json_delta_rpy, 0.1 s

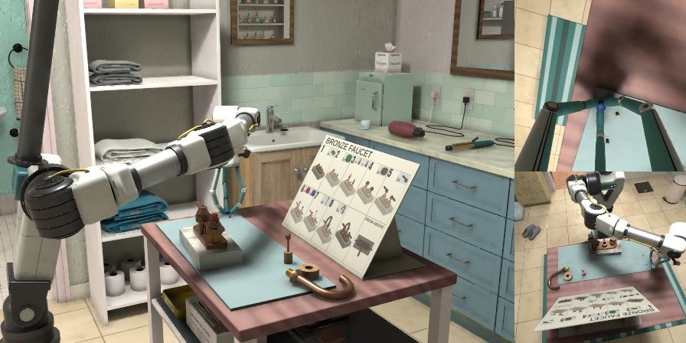R 608 195 20, 0 0 -100, -23 -97 0, 13, tips 0 -11 198, 11 7 199, -12 7 199. Base. Camera -34 -1403 581, 41 88 -25, 91 -42 -1

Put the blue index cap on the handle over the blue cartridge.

{"arm": {"position": {"x": -0.4, "y": -0.5, "z": 3.9}, "grip": 0.00}}
